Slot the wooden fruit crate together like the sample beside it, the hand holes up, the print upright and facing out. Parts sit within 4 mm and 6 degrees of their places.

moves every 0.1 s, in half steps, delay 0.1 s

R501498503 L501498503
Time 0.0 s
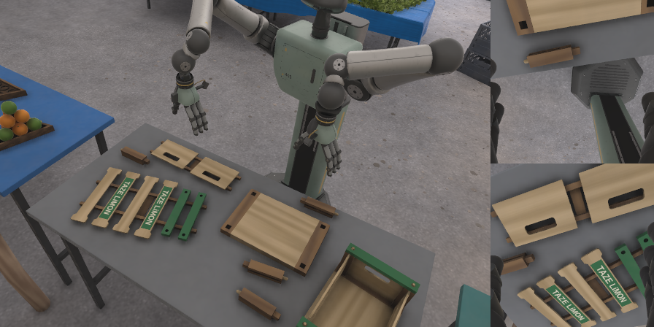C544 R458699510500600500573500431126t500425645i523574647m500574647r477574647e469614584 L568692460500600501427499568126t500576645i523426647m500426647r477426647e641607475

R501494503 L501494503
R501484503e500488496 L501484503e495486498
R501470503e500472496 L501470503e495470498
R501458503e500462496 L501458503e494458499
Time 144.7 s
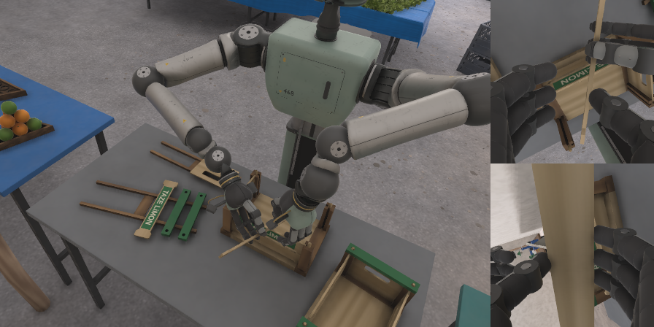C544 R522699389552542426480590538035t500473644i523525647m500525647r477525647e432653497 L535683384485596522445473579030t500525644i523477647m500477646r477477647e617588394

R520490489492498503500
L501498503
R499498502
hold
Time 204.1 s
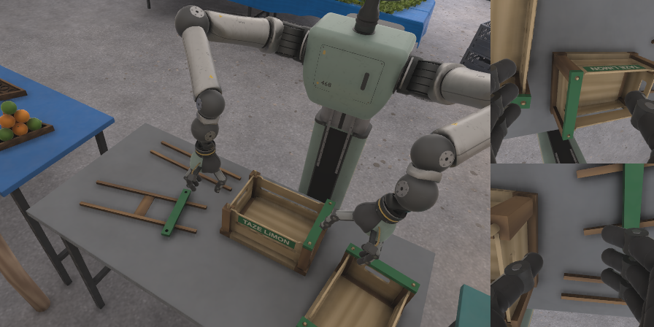C544 R478712442500600500405500530054t500463645i523534646m500535646r477535646e467608508 L571679374469594516417465543099t500559645i523443647m500443647r477443647e658596407

R388516533499494502500
R414538525500494500500
R444562516500496500500
R474572508499496502500
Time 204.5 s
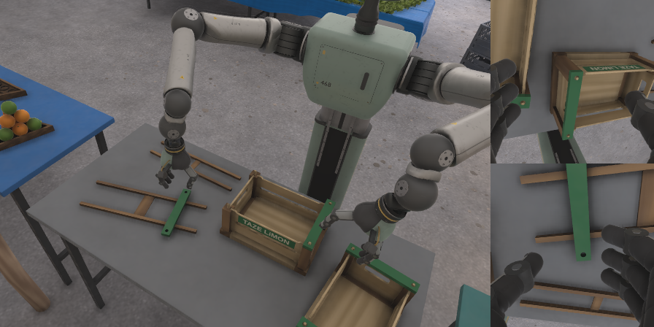C544 R456718448501600500403501526054t500463645i523534646m500535646r477535646e463613515 L571679374469594516417465543099t500559645i523443647m500443647r477443647e657596407

R494568504
R504556502499498502500
R504542502
R504522502
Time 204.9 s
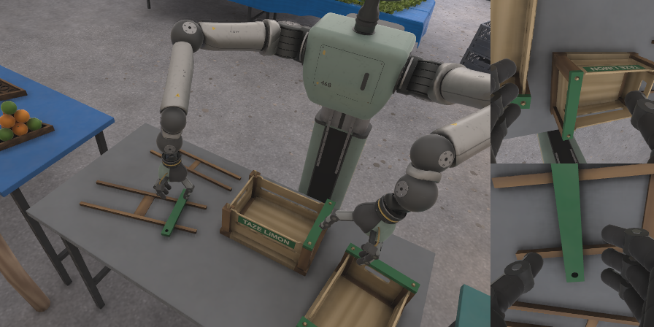C544 R454732449500600500403500524054t500463645i523534646m500535646r477535646e462621513 L571679374469594516417465543099t500559645i523443647m500443647r477443647e657596407

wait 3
R501498503
hold
R504498502
R504498500
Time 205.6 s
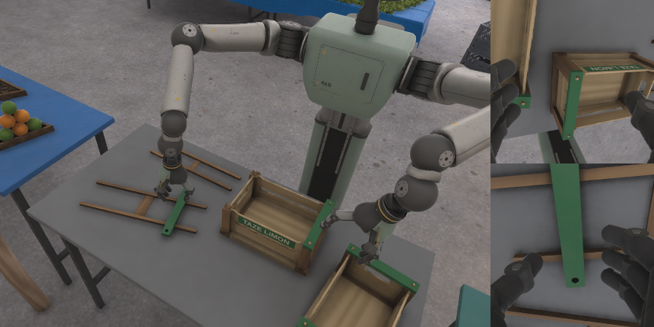C544 R454734449500600500403500524054t500463645i523534646m500535646r477535646e462623512 L571679374469594516417465543099t500559645i523443647m500443647r477443647e657596407

hold
hold
hold
R500524496t500504500i500497500m500497500r500497500
R498550490t500507500i500493500m500493500r500493500
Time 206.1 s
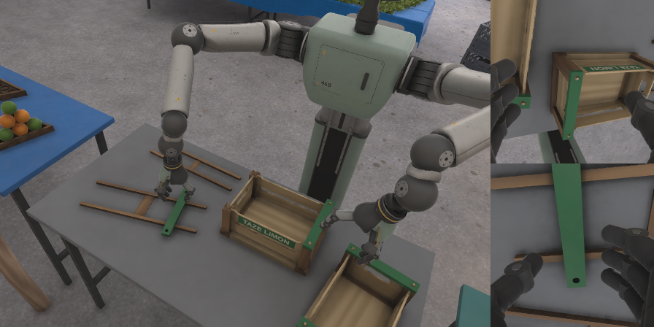C544 R454734448500600500403500524054t500463645i523534646m500535646r477535646e462623512 L571679374469594516417465543099t500559645i523443647m500443647r477443647e657596407

R499558493t500510500i500490500m500490500r500490500
R500552496t500512500i500489500m500489500r500489500
R500542500t500512500i500489500m500488500r500489500
R501532503t500503499i500499500m500499500r500499500
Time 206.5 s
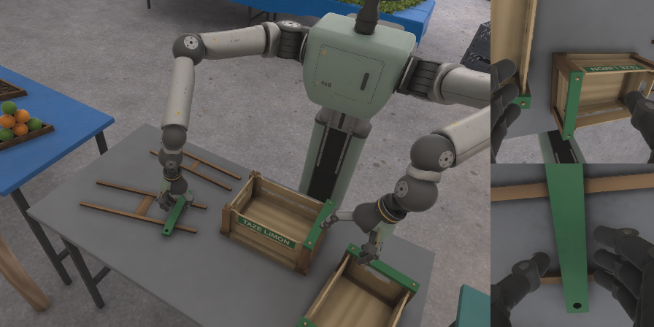C544 R454746447500600500403500524036t500472645i523525646m500526647r477525646e464630507 L571680374469594516417465543099t500559645i523443647m500443647r477443647e657596407

R503518503t500509497i500496499m500496499r500496499
hold
Ri500495499m500495499r500495499
Rt500508498i500495499r500495499
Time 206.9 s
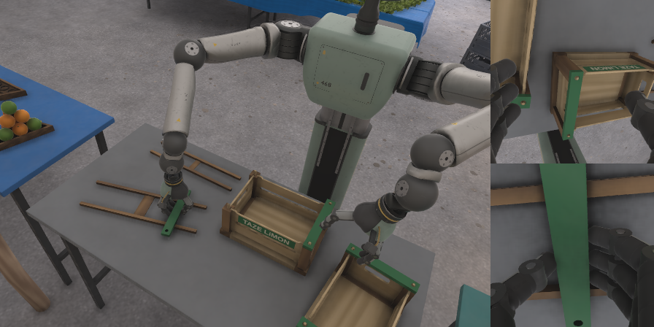C544 R454750447500600500403500524026t500478644i523521646m500522646r477522646e464632506 L571679374469594516417465543099t500559645i523443647m500443647r477443647e658596407

Rt500509498m500495499
Rt500510497i500494499r500495499
Rt500511496m500494498r500494498
Rt500512496i500493498m500493498r500493498
L499496506500498500500
Rt500514496i500492498m500493498r500492498 L494482524500492500500
R501494503 L485470544501482498500
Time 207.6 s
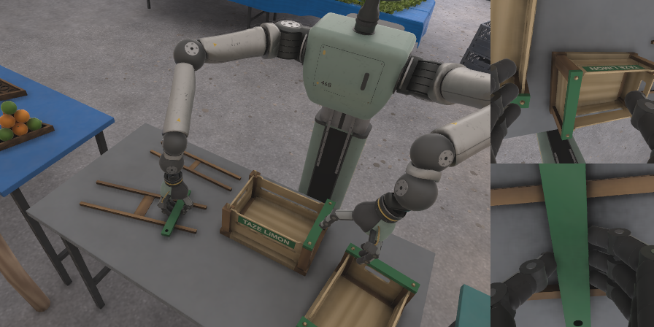C544 R454750447500600500403500524025t500478644i523521646m500521646r477521646e464632506 L571679375469594515416465542099t500559645i523443647m500443647r477443647e658596407

R501470503t500515495m500492498 L473478569500468496500
R502440501t500516494i500491497r500491497 L462492588501456494500
R502412501500502500500t500517494i500490497m500491498 L462502595500448496500
R505398502500506500500 L462506593499446497500
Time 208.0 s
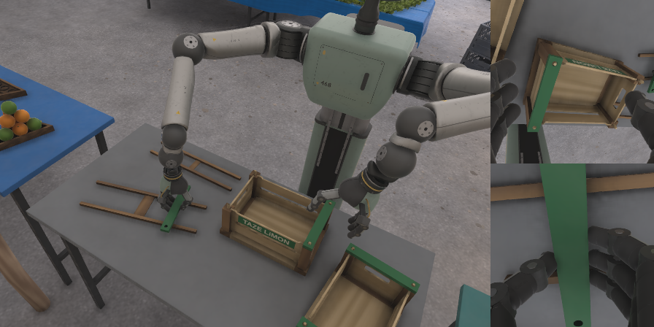C544 R454742447500600500403500524025t500478645i523521646m500521646r477521646e464629508 L564676390469595507407468518099t500559645i523443647m500443647r477443647e660595408

R528392502500512500500t500518493m500490497r500490497e501440518 L463506591501444498500e461490500
R557402504500514500500t500519492i500489496 L462506588500442500500e446484502
R590426506500514500500 L463506586499444502500e437484504
R613454507503514499500t500520492i500488496m500489496r500489497 L465506587500448504500e429484507
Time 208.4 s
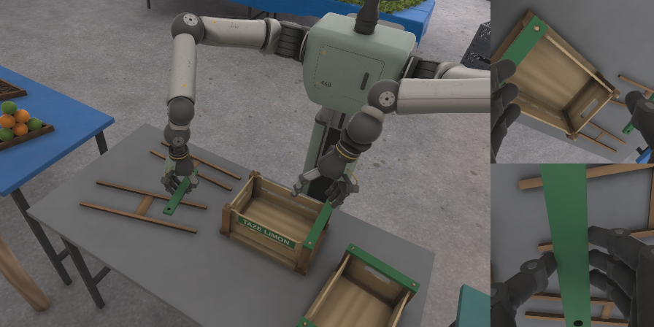C544 R462721447499600499405500532025t500479644i523521646m500521647r477521646e463616514 L556677409470595492407469479099t500559645i523443647m500443647r477443647e653593408

R623470505503514499500t500521491m500488496r500488496 L470504576500458504500
R625474506501514498500 L473504565500468504500
R622476507500514500500t500523491i500487496m500487496r500487496 L479504552501476503500
R611480506500512500500 L486502540501484503500
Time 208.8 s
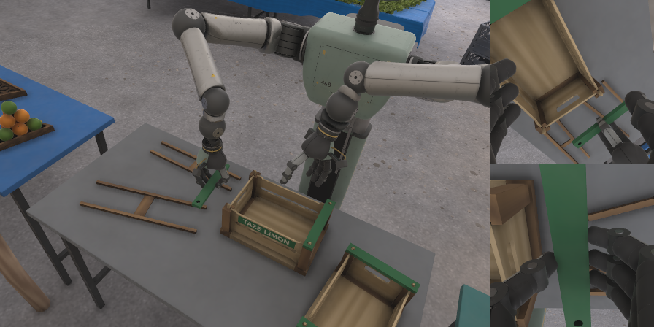C544 R485715448500600500409500541024t500479644i523521646m500521646r477521646e464612512 L550679423471594483417466455099t500559645i523443647m500443647r477443647e638589410

R596484506501508498500t500524489i500486495 L495500522501492503500
R582490504501506498500t500525489m500486495r500486495 L500500509
R558504502501504498500e517498468 L504498502500500500500
R536514503t500526488i500485495m500485495r500485495
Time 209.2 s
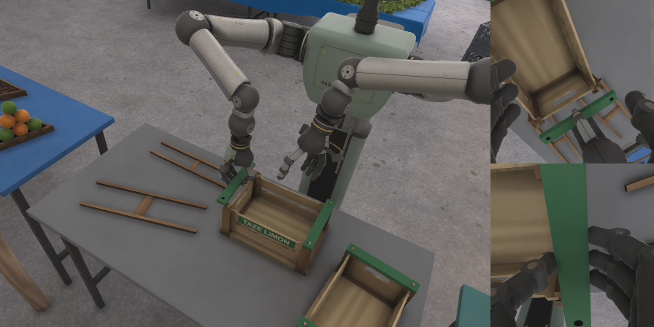C544 R507711450500600500412500547024t500479644i523520646m500521646r477521646e468611505 L548679428471594481421465449099t500559645i523443647m500443647r477443647e633589411

R518510504500502500500
hold
hold
hold
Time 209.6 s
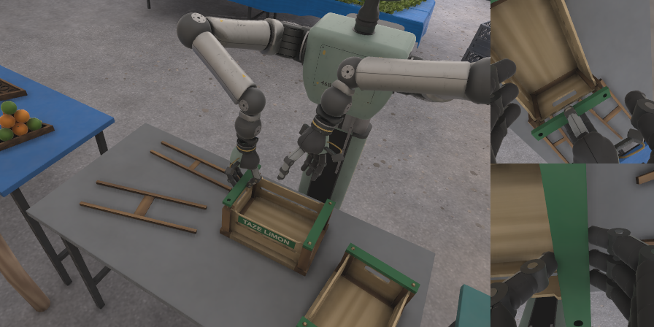C544 R511714450500600500413500548024t500479644i523520646m500521646r477521646e469611502 L548679428471594481421465449099t500559645i523443647m500443647r477443647e633588411

hold
L502500501
R501500498 L503500499
L504500500
R502498501
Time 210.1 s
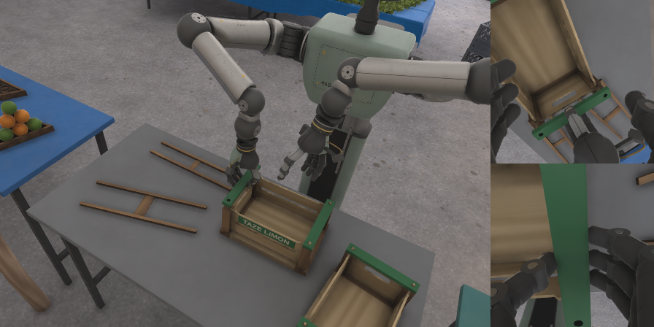C544 R510714449500600500413500548024t500479644i523520646m500521646r477521646e469611502 L548679428471594481421465449099t500559645i523443647m500443647r477443647e633589411

hold
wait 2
R505502504
R506506507499502502500
R505508504
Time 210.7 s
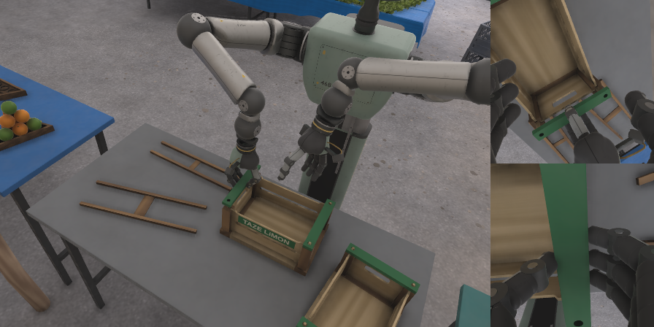C544 R511714450500600500413500548024t500479644i523520646m500521646r477521646e469611502 L548679428471594481421465449099t500559645i523443647m500443647r477443647e633589411

R504510502
R502510501
R501510503
R502508501
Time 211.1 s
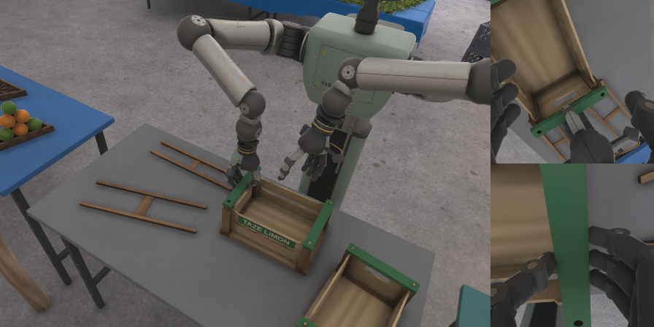C544 R511716450499600500413499549024t500479644i523520646m500521646r477521646e469613501 L548679428471594481421465449099t500559645i523443647m500443647r477443647e633589411

R502506501
hold
hold
hold
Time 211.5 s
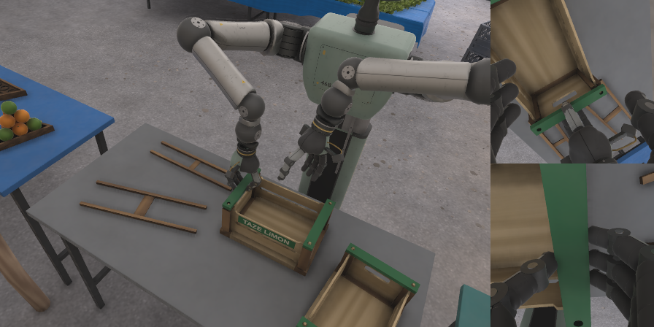C544 R511718450499600500413499549024t500479644i523520646m500521646r477521646e469614501 L548679428471594481421465449099t500559645i523443647m500443647r477443647e633589411

R503504503
R503516503
R501520503
R500518500500498500500
R501516503
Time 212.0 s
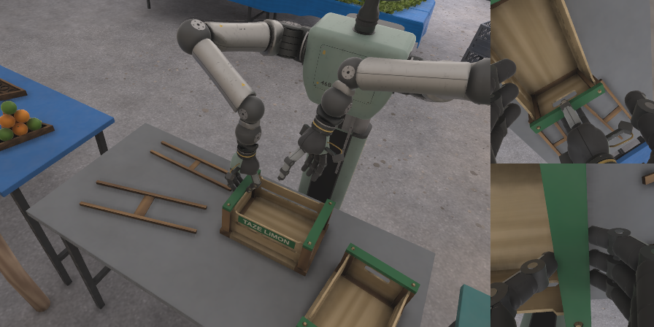C544 R511720450499600500413499549024t500479644i523520646m500521646r477521646e469615500 L548679428471594481421465449099t500559645i523443647m500443647r477443647e633589411

R501512503500498500500 L500500500
hold
hold
hold
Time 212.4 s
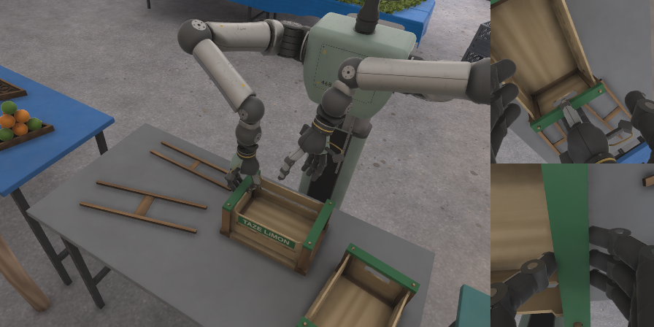C544 R511720450499600500412499548024t500479644i523521646m500521646r477520646e469616500 L548679428471594481421465449099t500559645i523443647m500443647r477443647e633589411

hold
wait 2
R501498503t500514495i500493498m500493498r500493498
R501496503t500499500i500499500m500499500r500499500
Ri500501500m500501500r500501500
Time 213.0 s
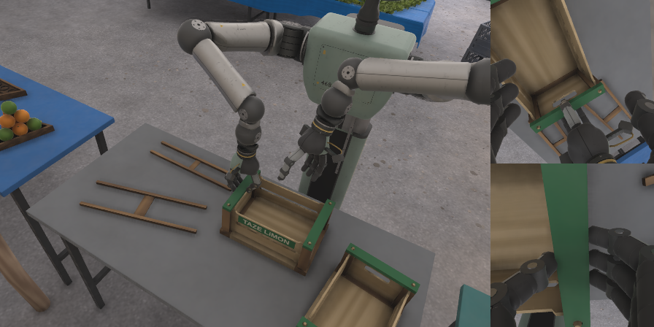C544 R511720450499600500412499548025t500478644i523521646m500521646r477521646e469615500 L548679428471594481421465449099t500559645i523443647m500443647r477443647e633589411

R501496503
Rt500501500i500501500m500501500r500501500
Rt500500499i500501500m500501500r500501500
Rt500496500i500505500m500505500r500505500
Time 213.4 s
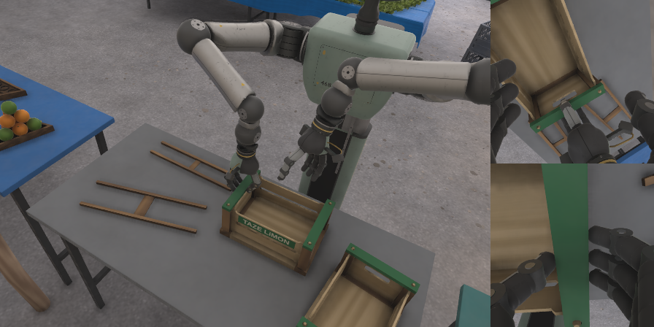C544 R511720450499600500412499548028t500476645i523523647m500523647r477522646e469615500 L548679428471594481421465449099t500559645i523443647m500443647r477443647e633589411

Rt500490500i500508500m500508500r500508500
Rt500487500i500511500m500511500r500511500
Rt500490500
R503488503
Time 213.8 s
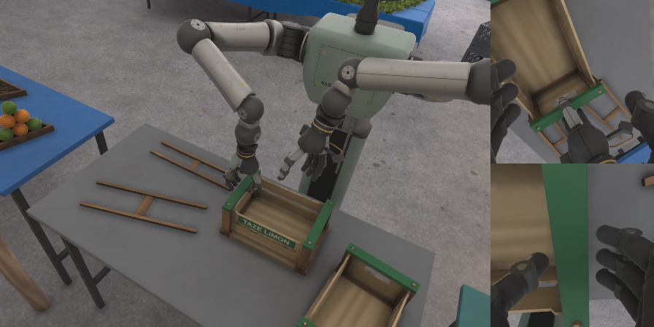C544 R511720450499600500412499548047t500467645i523532647m500531647r477531646e469615500 L548679428471594481421465449099t500559645i523443647m500443647r477443647e633589411

R504476502
R502466501
R502460501
R510450502
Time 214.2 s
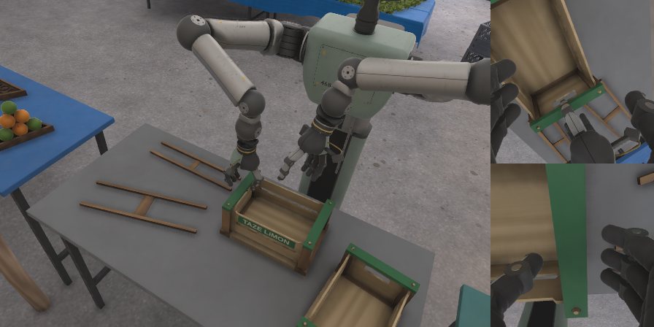C544 R511714450499600500412499548053t500464644i523535647m500534647r477534646e469613502 L548679428471594481421465449099t500559645i523443647m500443647r477443647e633589411

R522440505
R535432505e524440495
R546434505e530434492
R548442506e524454491
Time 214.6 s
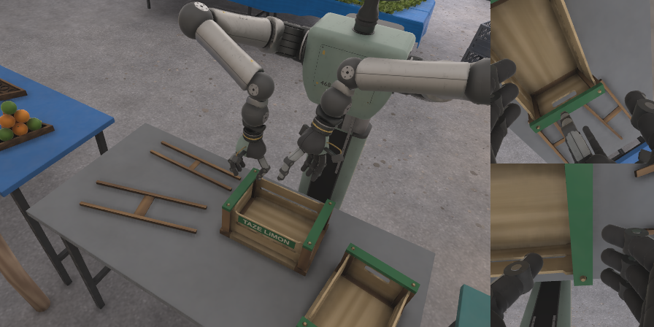C544 R516701451499600499412499548053t500463644i523535647m500534647r477534646e471604503 L548679428471594481421465449099t500559645i523443647m500443647r477443647e633589411

R543452506501500498500e516472494
R532462506
R526470505
R516482503
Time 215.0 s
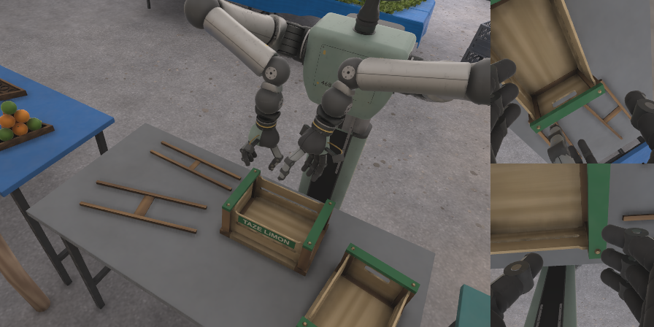C544 R524692452500600500412500548053t500463644i523535647m500534647r477534646e475596502 L548679428471594481421465449099t500559645i523443647m500443647r477443647e633589411

hold
hold
hold
hold
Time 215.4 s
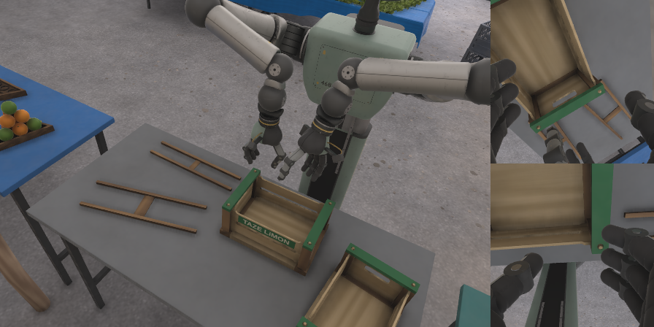C544 R525690452500600500412500548053t500463644i523535647m500534647r477534646e476595501 L548679428471594481421465449099t500559645i523443647m500443647r477443647e633589411

hold
hold
hold
R501498503
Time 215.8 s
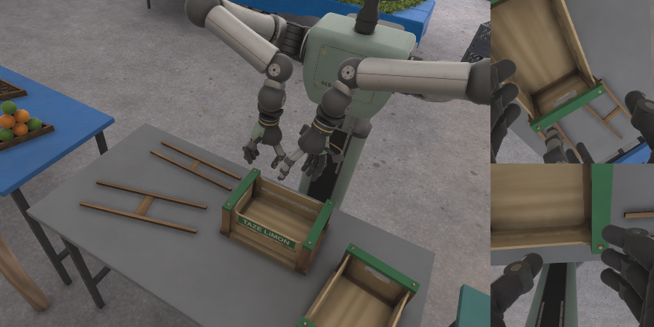C544 R525690452500600500412500548053t500463644i523535647m500534647r477534646e476595501 L548679428471594481421465449099t500559645i523443647m500443647r477443647e633589411

hold
hold
hold
hold
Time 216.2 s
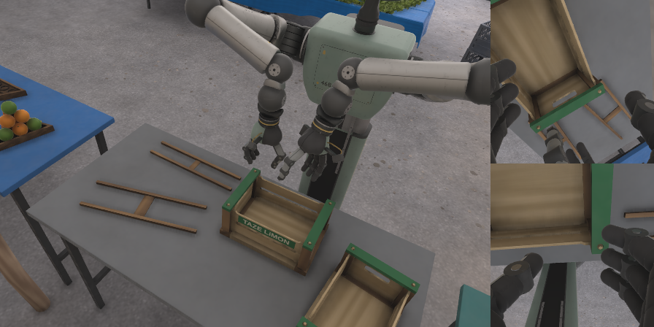C544 R525690452500600500412500548053t500463644i523535647m500534647r477534646e476595501 L548679428471594481421465449099t500559645i523443647m500443647r477443647e633589411

done
